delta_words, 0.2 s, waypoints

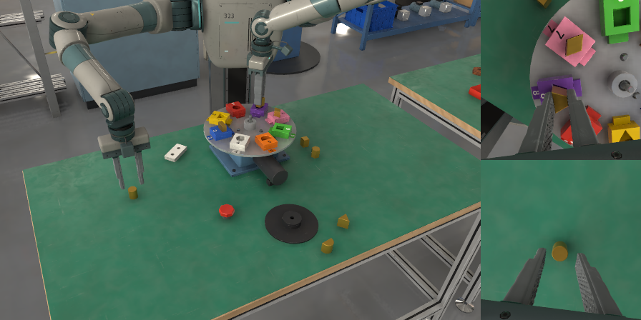R -301 836 968, 0 100 1, 91 -1 42, 44. L 79 737 1289, 0 100 0, -31 0 -95, 19. Base. Camera 1717, 1 61 79, 100 -2 0

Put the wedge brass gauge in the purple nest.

R right 0 L down 6 away 1 tipaway 0 close 19 B500500500
